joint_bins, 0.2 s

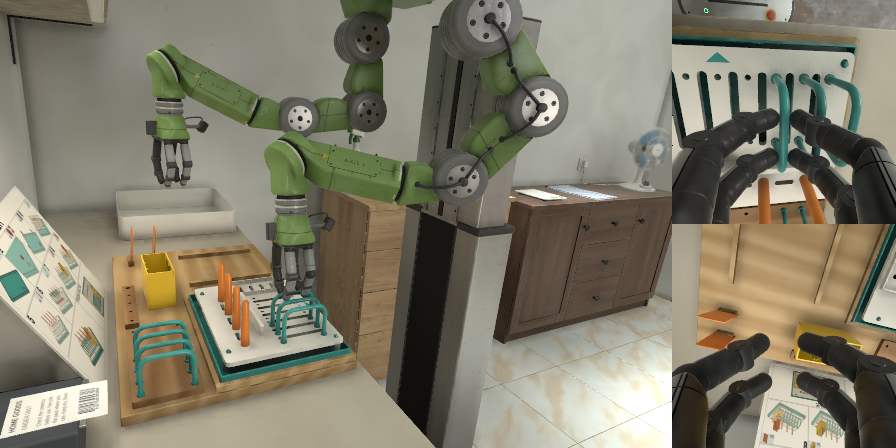R joints 11 -6 76 45 116 152 1, 520 -281 1052, 0 0 -100, -26 97 0, 21, tips 19 -18 147, 18 19 146, -18 18 147, -18 -19 146. L joints -27 -40 68 72 40 -130 -17, 354 95 905, -1 14 -99, -1 99 15, 7, tips 18 11 147, 18 -12 147, -18 -12 147, -18 11 147. Torso joints 815. Base. Camera 653 816 1274, -45 -85 -28, -89 45 7

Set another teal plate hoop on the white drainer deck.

128 128 128 128 128 128 128 43 128 128 128 128 128 128 128 128 128 128 128 128 128 128 128 128 128 128 128 24 128 130 128 128 126 128 128 126 128 128 130 128 128 128 128 128
